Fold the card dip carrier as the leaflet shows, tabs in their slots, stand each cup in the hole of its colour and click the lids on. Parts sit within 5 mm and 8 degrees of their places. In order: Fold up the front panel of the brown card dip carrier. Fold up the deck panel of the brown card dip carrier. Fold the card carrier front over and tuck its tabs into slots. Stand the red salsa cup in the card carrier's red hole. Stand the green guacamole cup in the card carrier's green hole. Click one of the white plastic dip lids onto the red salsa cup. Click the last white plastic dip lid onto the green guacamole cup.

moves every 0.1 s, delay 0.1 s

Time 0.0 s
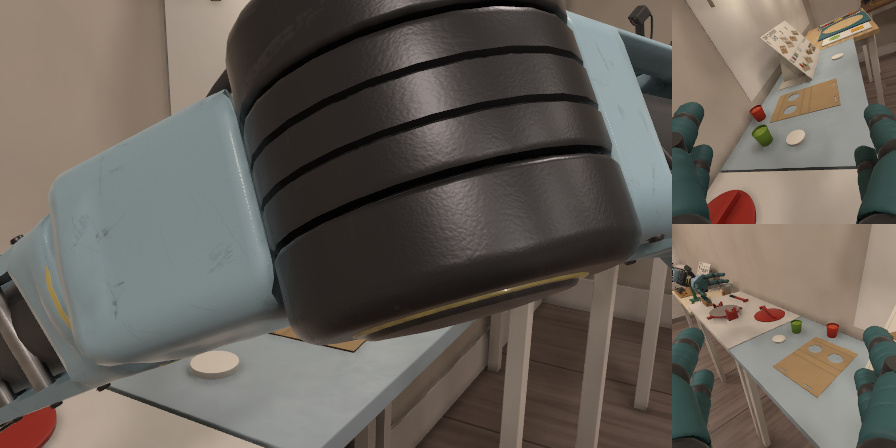C516 R586525519407513467467506594112t519434631i519566631m481566631r481434631e663560478 L461550393520511597587543477112t519566631i519434631m481434631r481566631e505506300

R501500499 L501499499
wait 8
R499501499t500501500i500499500m500499500r500501500 Lt500499500i500501500m500501500r500499500
R486513495500499496500t500505500i500495500m500495500r500505500 Lt500488500i500512500m500512500r500488500
R472526491500499492500 Li500512500m500512500r500488500
R461536488500498488500t500505500i500496500m500496500r500504500 Lt500489500i500511500m500511500r500489500
R457541486500498487500t500504500i500496500m500496500r500504500 Lt500489500i500511500m500511500r500489500
R456542486500498486500t500504500i500496500m500496500r500504500 Lt500489497i500511499m500511499r500489499
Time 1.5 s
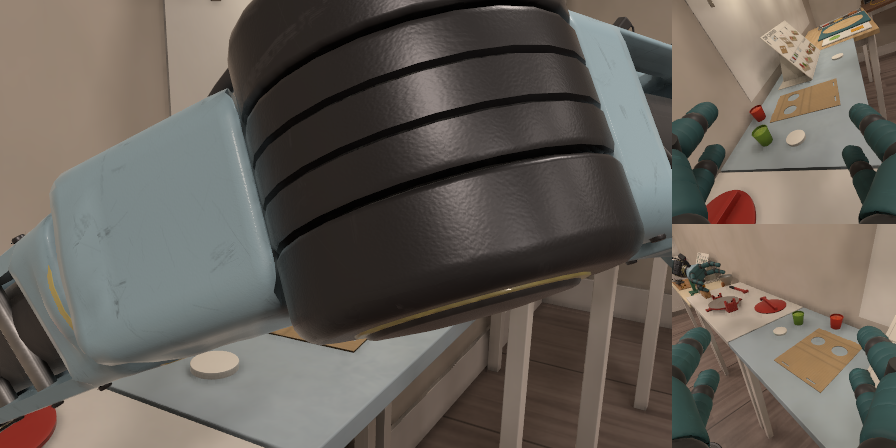C516 R576534516409521465466509594104t519440631i519561631m481561631r481439631e660561478 L461550393520511597587543477090t519553631i519446631m481446631r481554631e505506300

R458540486500498487500t500504500i500496500m500496500r500504500 Lt500489493i500511495m500511495r500489495
R470528490500499491500t500504500i500496500m500496500r500504500 Lt500486485i500511488m500511488r500489488
R484515494t500504500i500496500m500496500r500504500 Lt500485483i500517482m500517482r500483482
R495506497500500498500t500504500i500496500m500496500r500504500 Lt500488487i500514485m500514485r500486485
Rt500504500i500496500m500496500r500504500 Lt500499499i500505496m500505496r500495496
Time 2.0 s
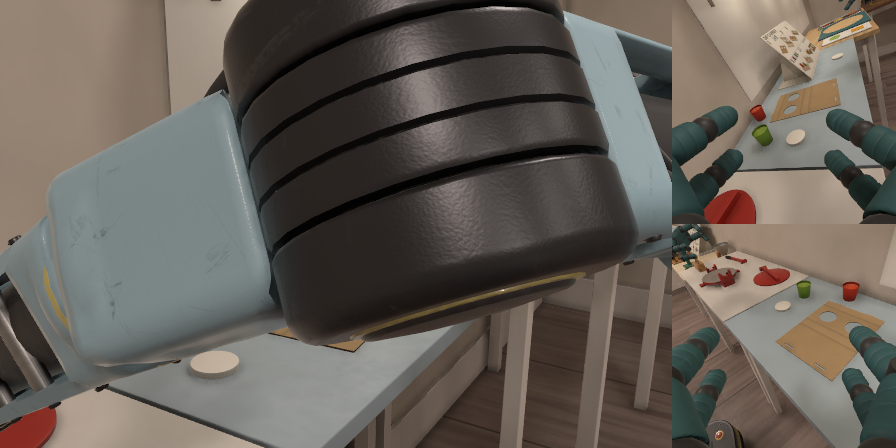C516 R563547512413533463466514593091t519447631i519554632m481554632r481446632e656561479 L461550393520511597587543477048t519531615i519466619m481466619r481534619e505506300

Rt500504500i500496500m500496500r500504500 Lt500492497i500511496m500511496r500489496
Rt500504500i500496500m500496500r500504500 Lt500498499i500502499m500502499r500498499
R501499500t500504500i500496500m500496500r500504500 L501500500t500490494i500513493m500513493r500487493
Rt500504500i500496500m500496500r500504500 Lt500502499i500499497m500499497r500501497
Rt500504500i500496500m500496500r500504500 Lt500497498i500506496m500506496r500494496
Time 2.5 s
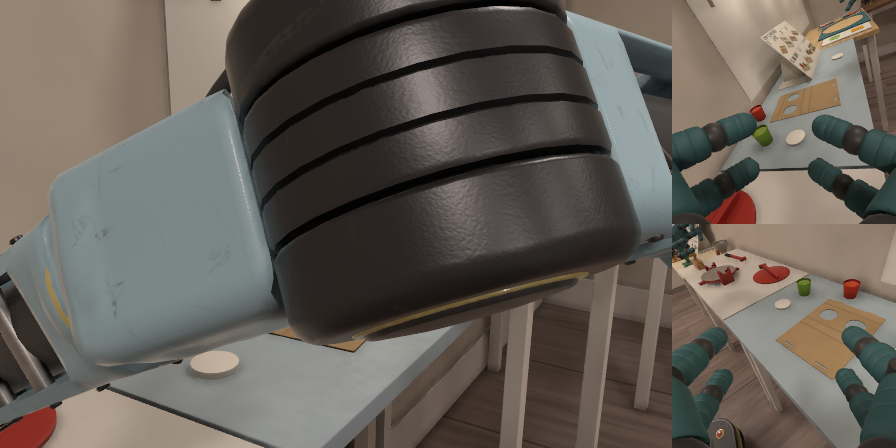C516 R563547511413534463466514593080t519453631i519549631m481549631r481451631e656561479 L461550393520511597587543477028t519522610i519478612m481478612r481522612e505506300

Rt500504500i500496500m500496500r500504500 L502499499t500504501i500495500m500495500r500505500
Rt500504500i500496500m500496500r500504500
Rt500504500i500496500m500496500r500504500
Rt500505500i500496500m500496500r500504500
Rt500505500i500496500m500496500r500504500 Lt500501500
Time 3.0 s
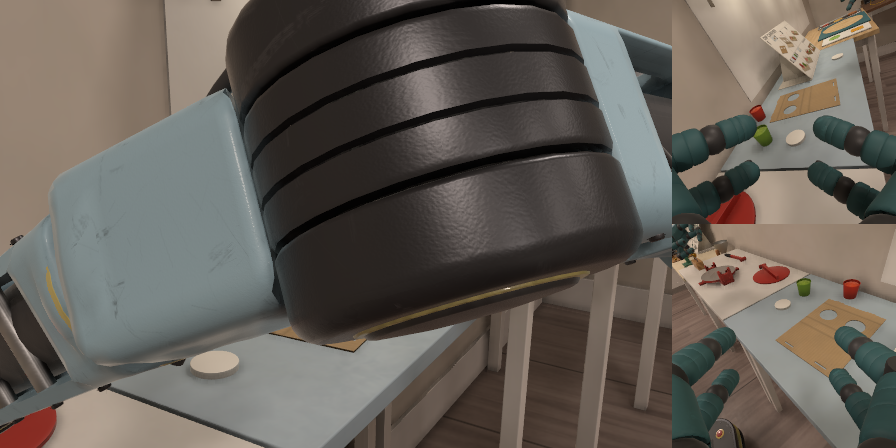C516 R563547511413534463466514593069t519459631i519544631m481544631r481456631e656561479 L461550392520511597587543477035t519526611i519475611m481475611r481525611e505506300

Rt500505500i500496500m500496500r500504500 Li500499500m500499500r500501500
Rt500505500i500496500m500496500r500504500
Rt500505500i500496500m500496500r500504500
Rt500505500i500496500m500496500r500504500
Rt500505500i500495500m500495500r500505500
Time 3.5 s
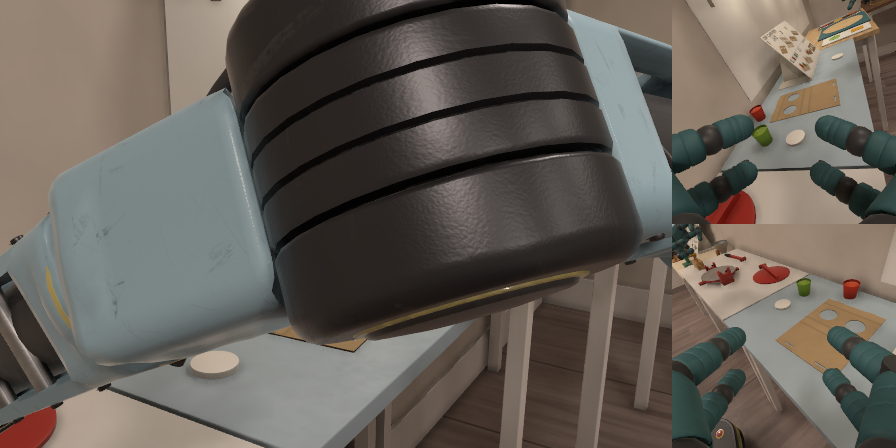C516 R563547511413534463466514593056t519466631i519538631m481538631r481462631e656561479 L461550392520511597587543477037t519527611i519474611m481474611r481526611e505506300

Rt500505500i500495500m500495500r500505500
R501496499t500505500i500495500m500495500r500505500e500496500 L502496500e499497500
R501488499t500506500i500495500m500495500r500505500e500488500 L502488500e499489500
R502479499t500506500i500495500m500495500r500505500e500479500 L501479500e499480500
R502473499t500506500i500494500m500494500r500506500e500473500 L501473499e499474501
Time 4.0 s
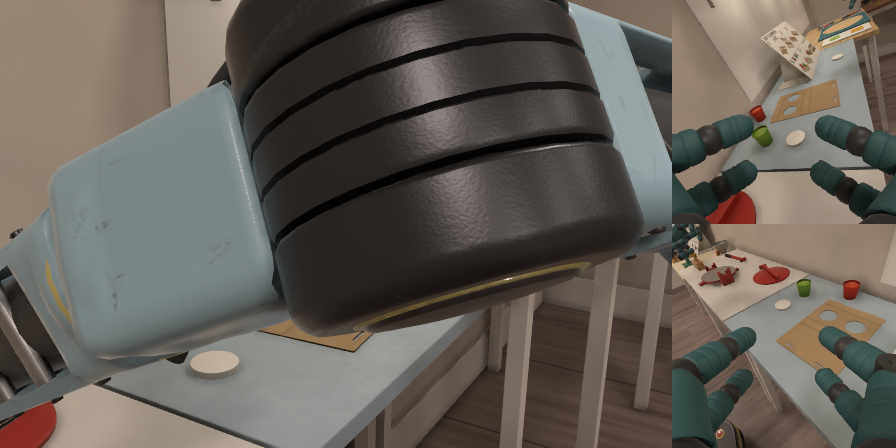C516 R563545511413534463466514593041t519474631i519532632m481532632r481468631e656558479 L461548393520511597587543477037t519527611i519473611m481473611r481527611e505503300

R502473499t500506500i500494500m500494500r500506500e499472500 L501472499e499473501
R501477500t500506500i500494500m500494500r500506500e499477500 L501477499e499478500
Rt500506500i500494500m500494500r500506500 L501486500
Rt500506500i500494500m500494500r500506500
Rt500506500i500494500m500494500r500506500
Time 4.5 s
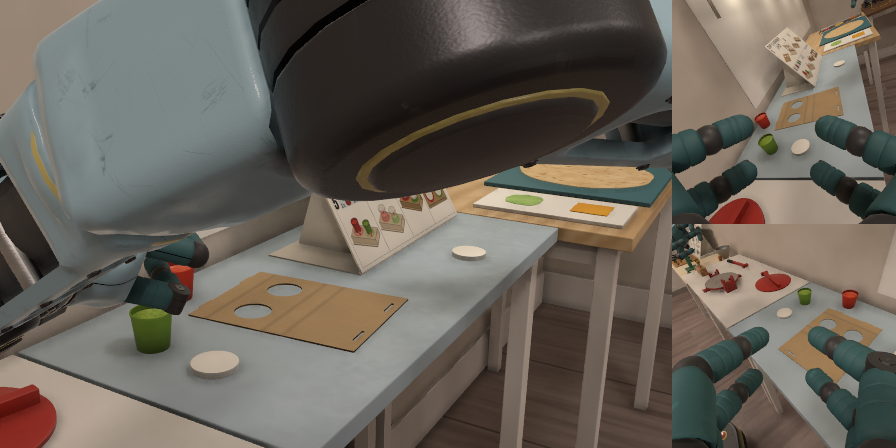C516 R563536511413534463466514593024t519484631i519524632m481524632r481476632e656550479 L461539392520511597587543477037t519527611i519473611m481473611r481527611e505495300

Rt500506500i500494500m500494500r500506500
Rt500506500i500494500m500494500r500506500
Rt500506500i500494500m500494500r500506500
Rt500506500i500494500m500494500r500506500
Ri500494500m500494500r500506500
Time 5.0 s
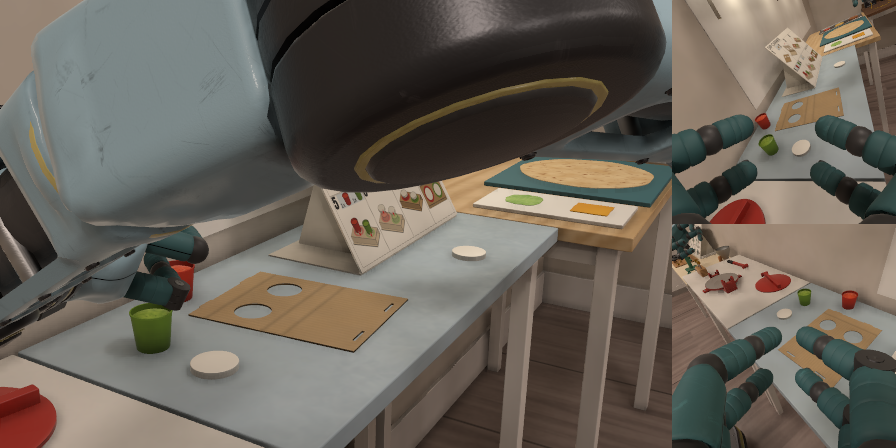C516 R563536512413534463466514593006t519493631i519515632m481515632r481485632e656550479 L461539393520511597587543477037t519527611i519473611m481473611r481527611e505495300

Ri500494500m500494500r500506500 B503499498
Ri500494500m500494500r500506500 B510498493
Ri500494500m500494500r500506500 B520496486
Rt500504498i500494497m500494497r500506497 L500500503 B531493479
Rt500505497i500491496m500493496r500507496 B540490472
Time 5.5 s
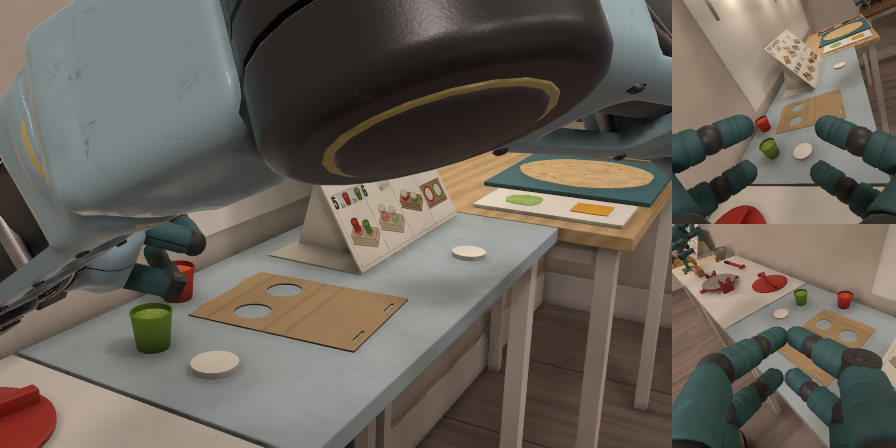C516 R565535517412534466469513594000t519495632i519509632m481507632r481493632e656550485 L459538401523510597587543475037t519527611i519473611m481473611r481527611e498495311

Rt500503498i500495497m500496498r500504498 B547488467
Rt500503498i500494497m500496498r500504498 B552487464
B554487462
B554487462
Rt500503499i500495498 B552487464
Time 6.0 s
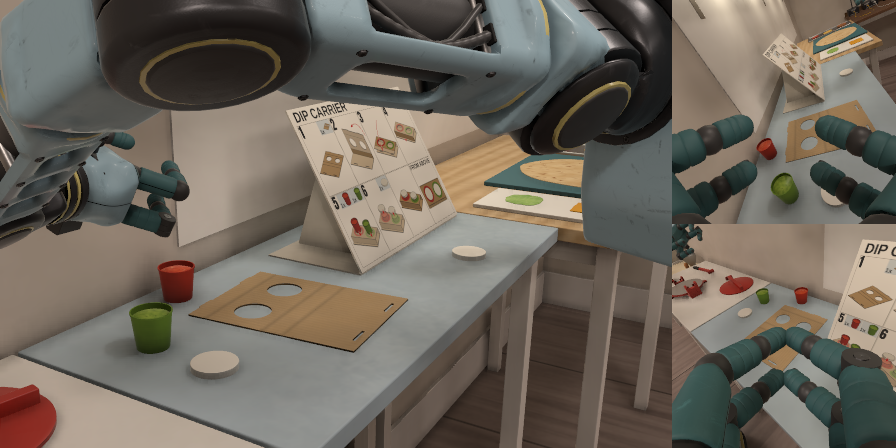C516 R571536548409534477481514597000t519496631i519508631m481506631r481494631e658550503 L451539446536511593583543463037t519527611i519473611m481473611r481527611e478495352

B548488467
B541490472
B532492478
B522495484
B511498491
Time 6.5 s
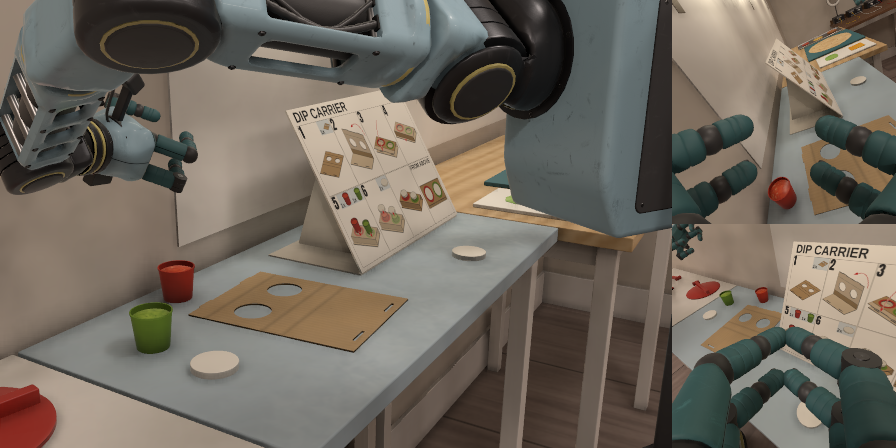C516 R579536572407534487491514599000t519495631i519508631m481506631r481494631e661550515 L450539484545511588578543455037t519527611i519473611m481473611r481527611e467495383

Rt500502499
Ri500496498
hold
hold
hold
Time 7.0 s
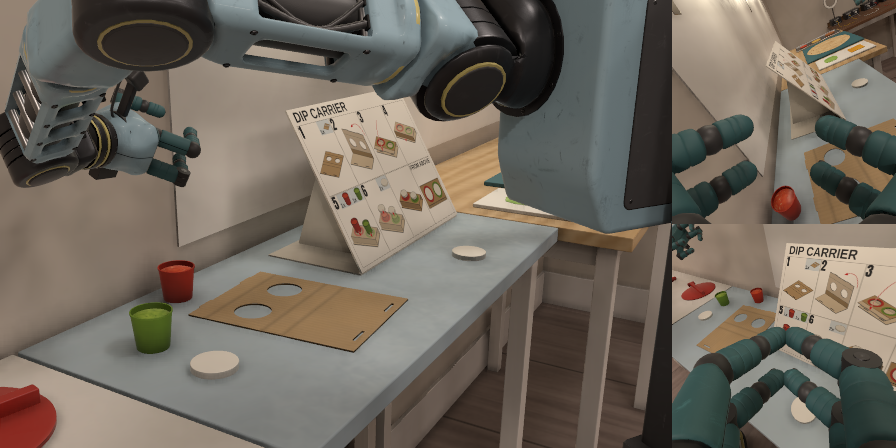C516 R580535571407534488492514599000t519495631i519508631m481506631r481494631e661550516 L450538485546511588578543454037t519527611i519473611m481473611r481527611e466495385

Rm500497498r500503498
hold
hold
hold
hold
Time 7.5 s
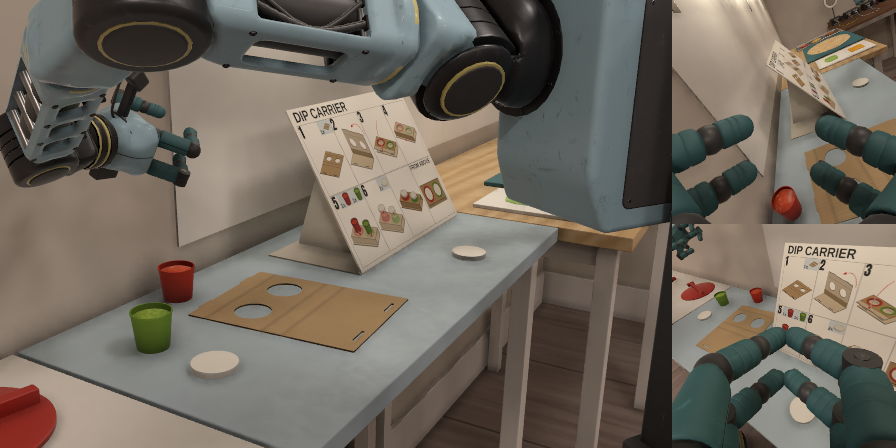C516 R580536572407534488492514599000t519495631i519508631m481507630r481493630e661550516 L450538485546511588578543454037t519527611i519473611m481473611r481527611e466495385

hold
hold
R497504498500500499500i500496498
R486513496500499496500
R471527492500497491500
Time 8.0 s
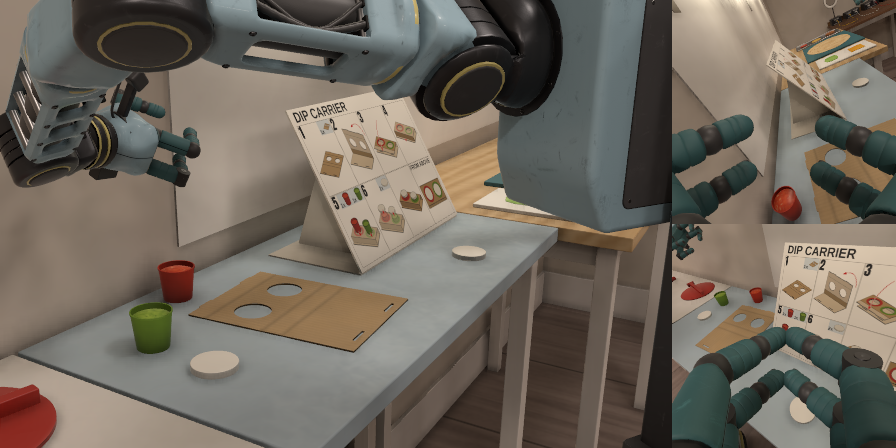C516 R580537572407534488493514599000t519495631i519508631m481507630r481493630e660550516 L450538486546511588578543454037t519527611i519473611m481473611r481527611e466495385

R454541486501496486500m500497499e477507508
R438553478504494481500e468509509
R425562468508491477500
R417565457514489474500
R413564446520486473500t500501499
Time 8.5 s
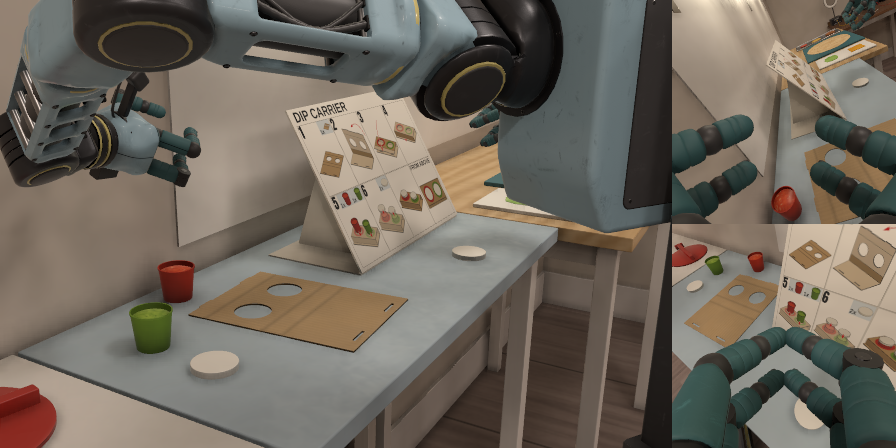C516 R557557564419556483487512598000t519495631i519508631m481507630r481493630e647553520 L450538486546511588578543454037t519527611i519473611m481473611r481527611e466495385

R412559438528484475500e445502510
R416551432535482478500e443498509
R421541430541480482500t500502499i500497498e443495507
R429529429545478487500e444492504
R438519430546477493500e447489502
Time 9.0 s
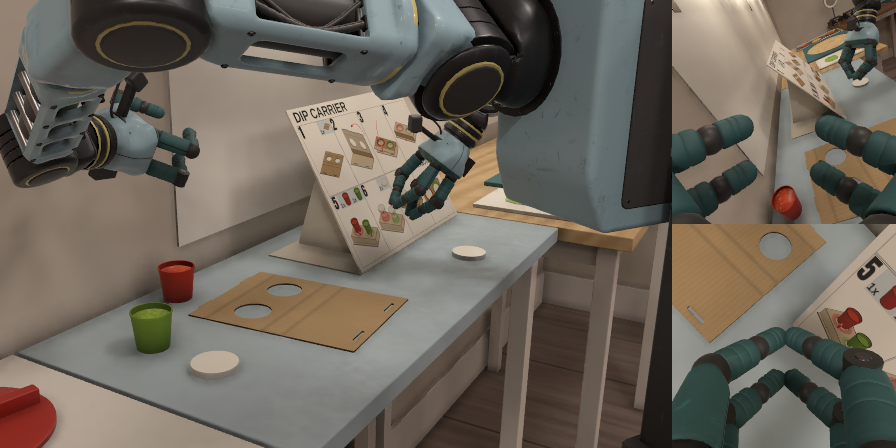C516 R523580538444583498462477590000t519495631i519508630m481507630r481493630e624553522 L450539485546511588578543454037t519527611i519473611m481473611r481527611e466495384

R447510432544476498500e453488500
R457504437541477502500e459487498
R467501444535478504500i500496499e465488498
R476499453528481504500e473490497
R484499465520486504500e480492498
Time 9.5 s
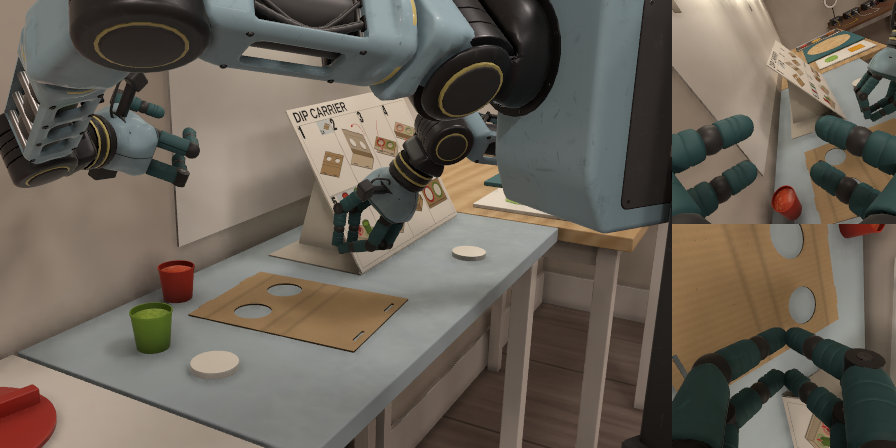C516 R504584513441576528440436547000t519495630i519508630m481507630r481493630e608548521 L450539485546511588578543454037t519527611i519473611m481473611r481527611e466495385

R491499478512491503500m500496499
hold
R500499496502498501500
hold
hold
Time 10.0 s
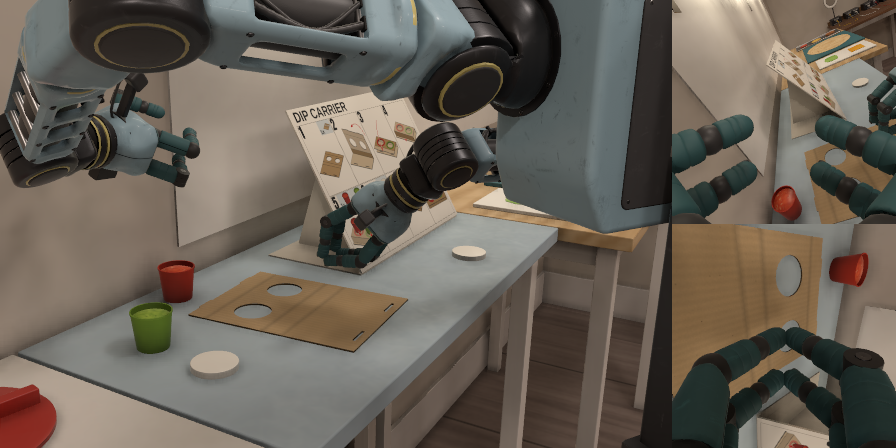C516 R500584505436570532438428531000t519495630i519508630m481506630r481493630e605547521 L450538486546511588578543454037t519527611i519473611m481473611r481527611e466495385

Rr500504499
R501499499
hold
R502498499
hold
hold
R502499499
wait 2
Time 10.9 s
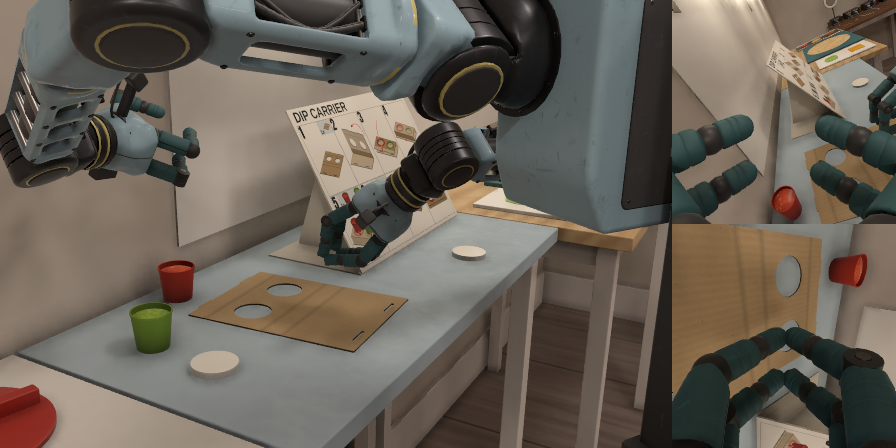C516 R501584505436570532438428531000t519495630i519508630m481506631r481493631e605547521 L450539485546511588578543454037t519527611i519473611m481473611r481527611e466495385

hold
Le499497503
Rm500497498 Le498492507
Le498488509
Le498485512
Le498484513
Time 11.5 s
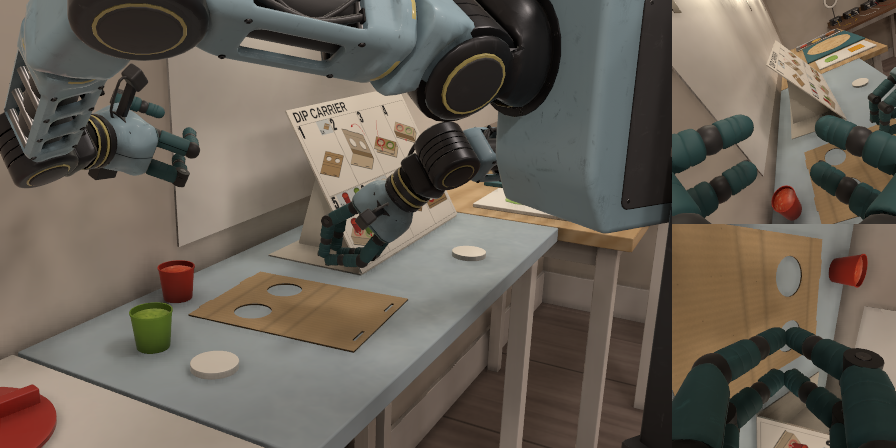C516 R501584505436570532438428531000t519495630i519508630m481507630r481494630e605547521 L450538485546511588578543454037t519527611i519473611m481473611r481527611e466491387

R498504501 L505505504499498501500e498486513
R489516505 L513520514498492501500e497497508
R481529508 L521536523496486503500e496508504
R476537511501500500500 L526547529493482503500
R476538511 L528550530490482504500
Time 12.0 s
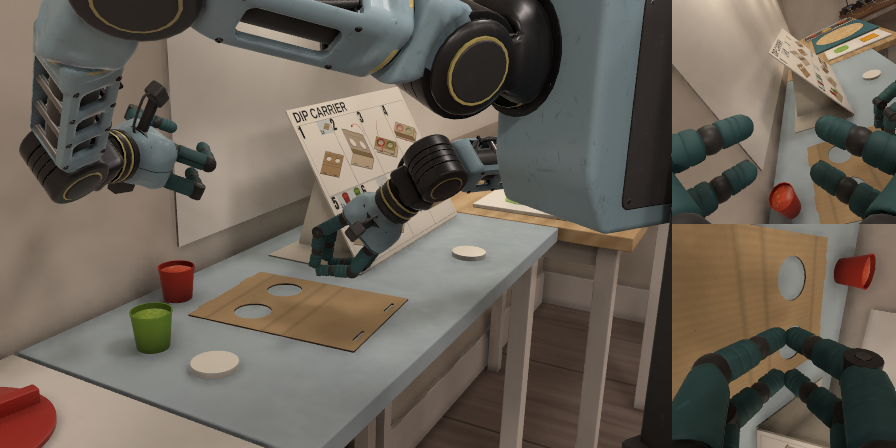C516 R495591508436570532438428531000t519495630i519508631m481507630r481494630e601549518 L454548492535514593582543463037t519527611i519473611m481473611r481527611e465491390

R479536509 L528548529486482504500
R484530508 L526544528483484505500
R491524504 L523539527480486504500
R497518502 L521535526478489504500
R500514500 L519530526477491503500
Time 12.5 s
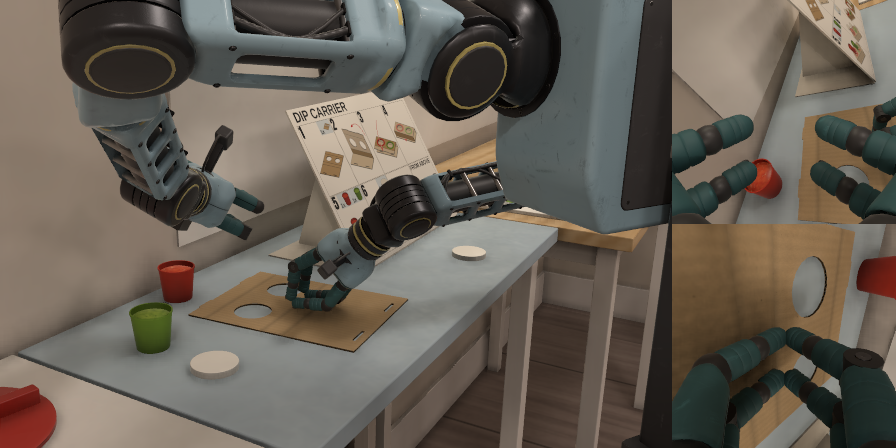C516 R488604510436570532438428531000t519495630i519508631m481507630r481494630e596551512 L462567505513537592587540472037t519527611i519473611m481473611r481527611e462503391

R503511499 L515525524477494503500
R509509496t500509495i500484492m500484492r500513493 L512521523476496502500e497546516
R515508493t500517489i500469480m500469480r500525483 L511518520475499500500e502560517
R520507491t500522484i500460469m500460469r500532474 L511514517475501499500e505562522
R522506489 L510510515476502498500
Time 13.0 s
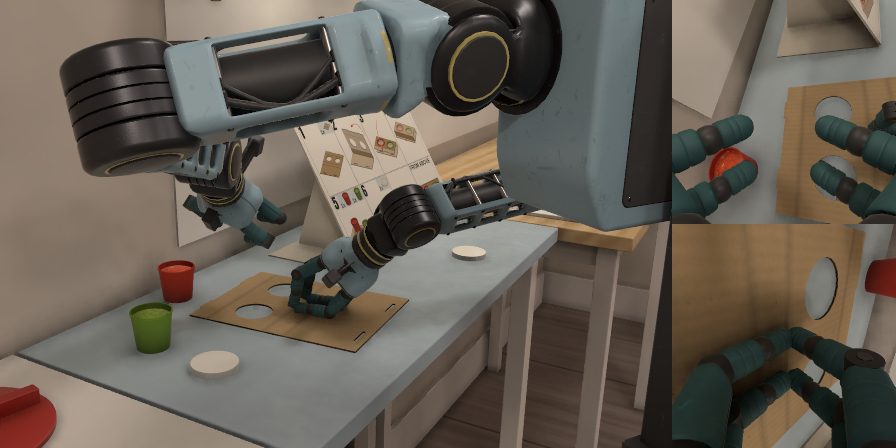C516 R491605509436570532437428530000t519500628i519509631m481509631r481500628e599552512 L467577514508565575588531464037t519527611i519473611m481473611r481527611e461523398

R523506489e515505506 L512507515477504498500
R522505489t500521486i500460469 L512507514477506498500
R522505490 L511507512477507498500
R519505492i500459469 L509506510477507498500
R511505496m500459469 L509507508477507498500
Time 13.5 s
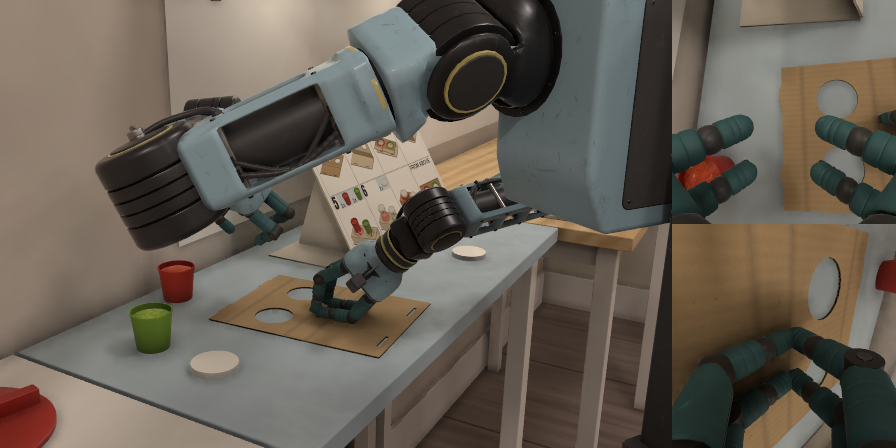C516 R499605505436570532437428531000t519501628i519509631m481509631r481500628e605554515 L470581519516585550586513450037t519527611i519473611m481473611r481527611e462538415

R504505499 L508508506477507498500
L507510504477507498500
Ri500459468 L505513502477506497500
L503516500477506497500
L501520499477505498500e511496542
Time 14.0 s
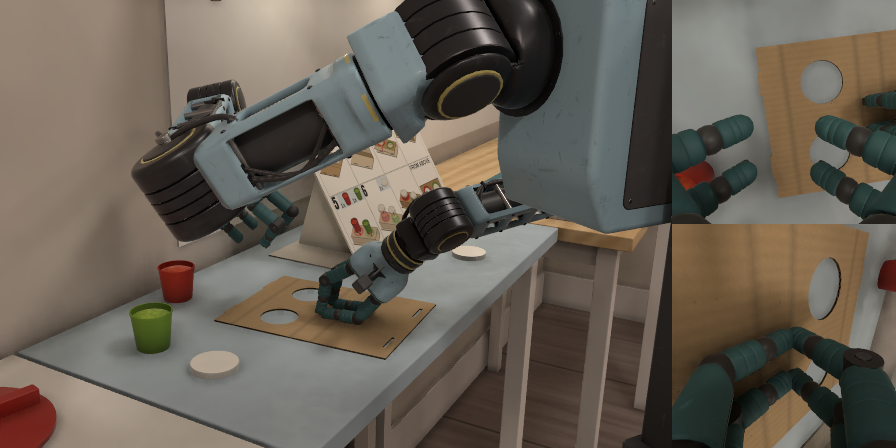C516 R500605504436570532437429531000t519501628i519509631m481509631r481501628e605554515 L473586520524595518581491441037t519527611i519473611m481473611r481527611e466540434

L499523497477505498500
L498526496477505499500
Rm500459468 L496529494477505499500
L497526494480504500500
L498517496
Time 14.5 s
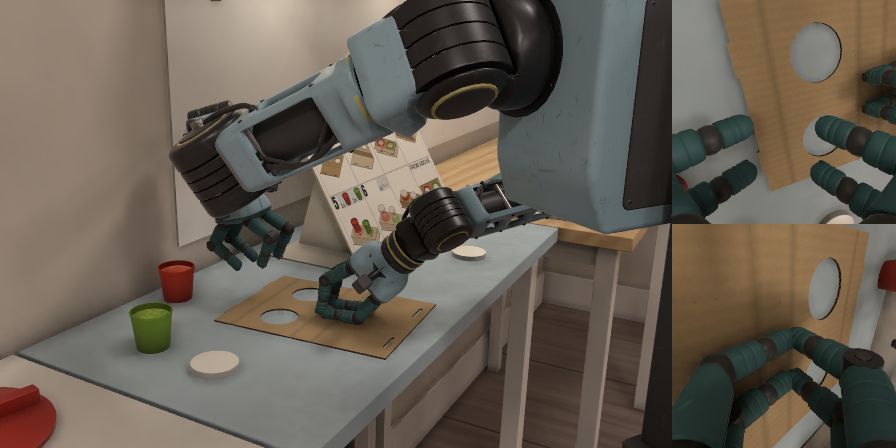C516 R500605504436570532437429531000t519501628i519509631m481509631r481501628e605554515 L472597518528595485575468443037t519527611i519473611m481473611r481527611e472539451

L499508498494501501500
hold
hold
hold
L501507501
L502514502
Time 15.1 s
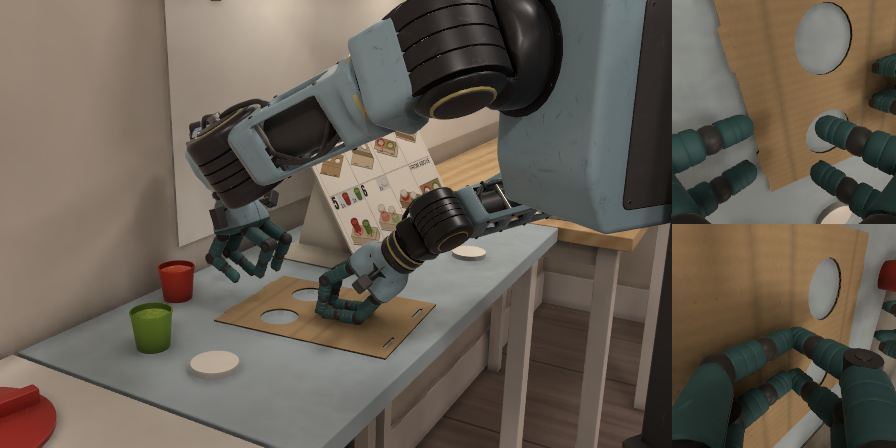C516 R500605504436570532437429531000t519501628i519509631m481509631r481501628e605554515 L471599517528594480575466444037t519527611i519473611m481473611r481527611e474539455

L502519502500501500500
L501520502
L501516501500502501500
L501512500500503501500
L503506499
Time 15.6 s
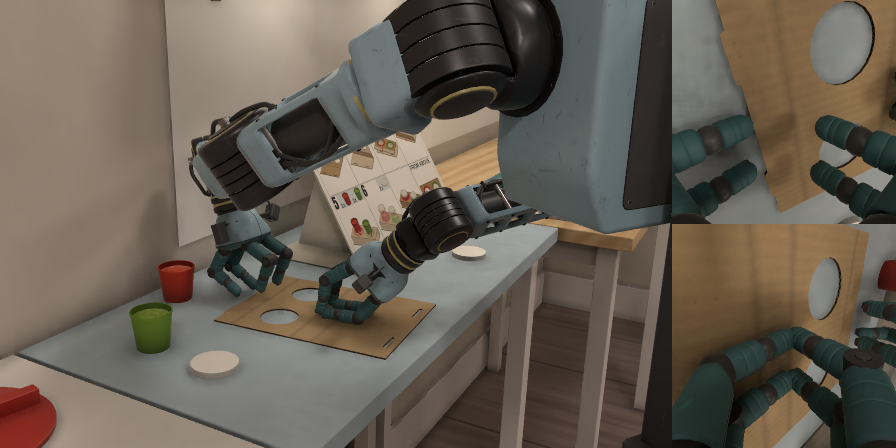C516 R500605504436570532437429531000t519501628i519509631m481509631r481501628e605554515 L471607518527594479574465443037t519527611i519473611m481473611r481527611e477540458

L505503497500503500500
L506501496
L506501495501503499500
L506500496505502495500
L506499496510502490500
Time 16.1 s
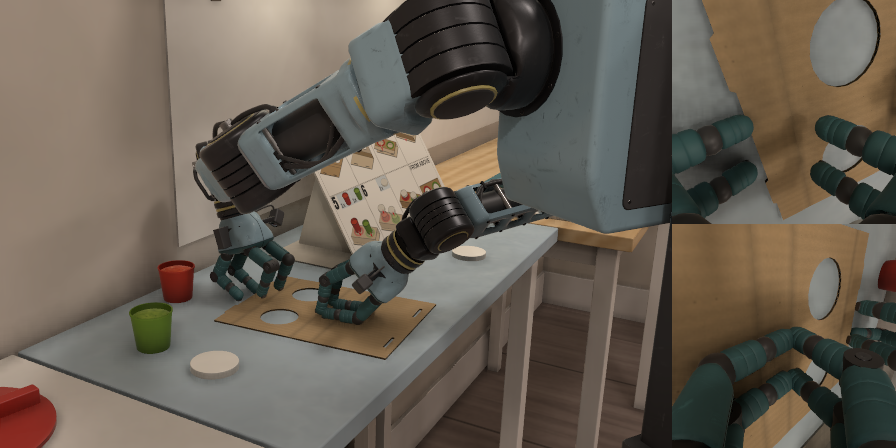C516 R500605504436570532437429531000t519501628i519509631m481509631r481500628e605554515 L472607518527594479572466440037t519527611i519473611m481474611r481527611e476541456

L506498496513502487500
L505498496515502486500
L504497497516500486500i500503497
L505498497515498486500i500504496
L506498498513492489500i500505496
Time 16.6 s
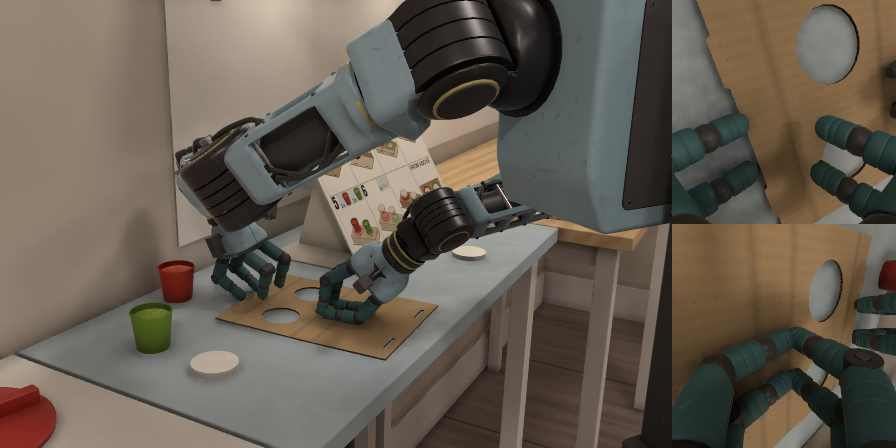C516 R500605504436570532437429531000t518501628i519509631m481509631r481500628e605554515 L473606517541591497567468433040t519527611i519471613m481474610r481527611e472544445

L507499498511487491500i500505496
L508499498510483493500i500505496m500498502e493507468
L508499498509482493500i500505496e494506467
L509499499508480494500i500504496m500498502
L509500500506478495500
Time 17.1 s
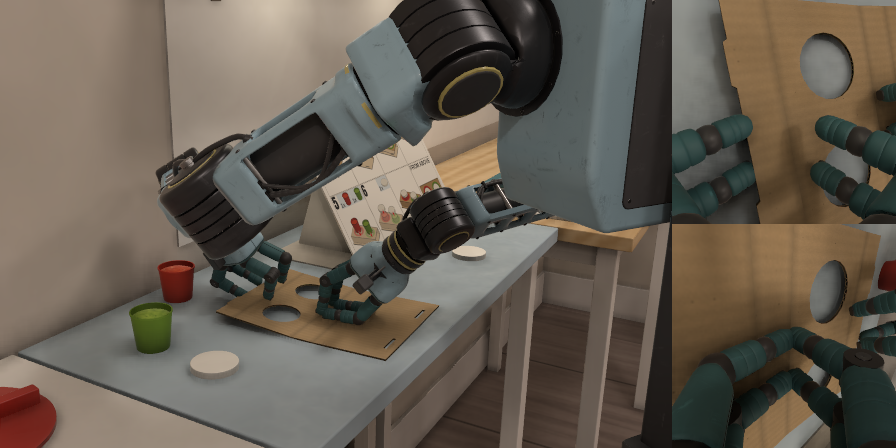C516 R500605504436570532437429531000t519501628i519509631m481509631r481501628e605554515 L475605518549585521576471442037t519527611i519473611m481474611r481527611e470547433

L508500501503475497500
L507500502499474498500
L505500503493476500500
L504499503486480501500
L503497504481485501500
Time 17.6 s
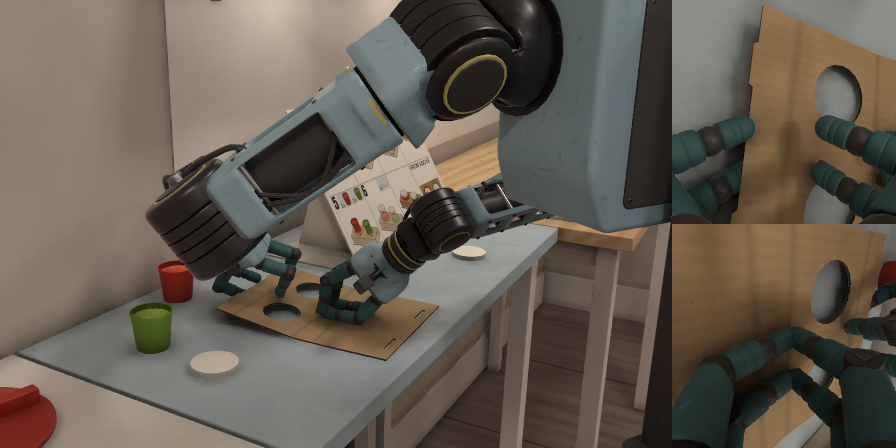C516 R500605504436570532437429531000t519501628i519509631m481509631r481501628e605554515 L476605520540584536591470471035t519527611i519475609m481472612r481527611e469548426

L503496504477488501500
L503495503476491502500i500500501m500501499
L503494502476495503500i500499502m500502498
L504494499481504504500i500498503
L505494496486515505500i500498502m500503497
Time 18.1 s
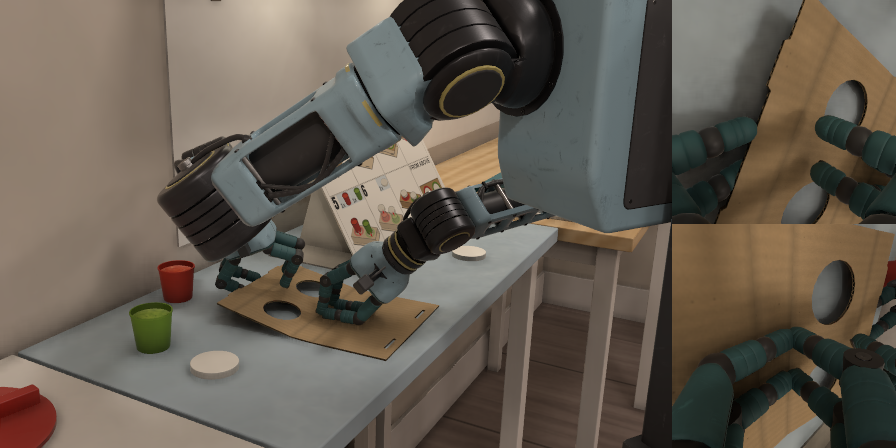C516 R500605504436570532437428531000t519501628i519509631m481509631r481501628e605554515 L477604520535593513594465493035t519527611i519475609m481472612r481527611e471546439

L506494493491523505500
L506493492494528505500i500499501
L507491492495528504500
L508487492496525504500
L511481492498517505500
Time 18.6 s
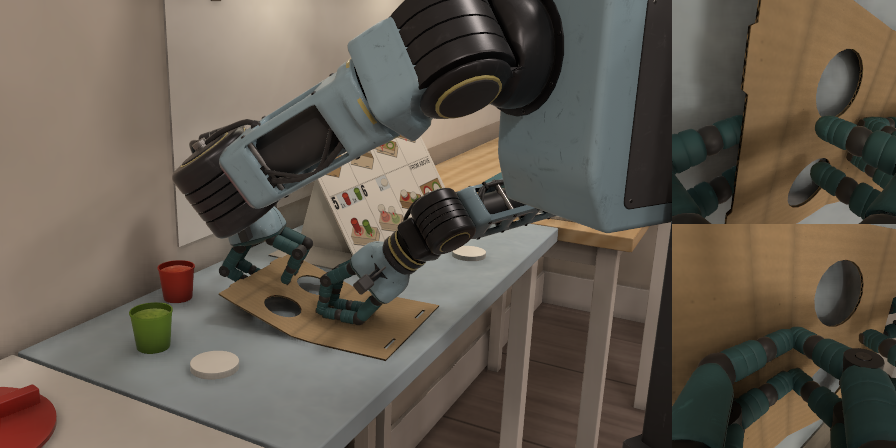C516 R500605504436570532437428531000t519501627i519509631m481509632r481501627e605554515 L479601517530595492589469467037t519527611i519474611m481473611r481527611e472543446

L514476492500509506500
L516474491502504507500
L515477492503502507500
Rr500528476 L507491496502501504500
L497506502500500501500
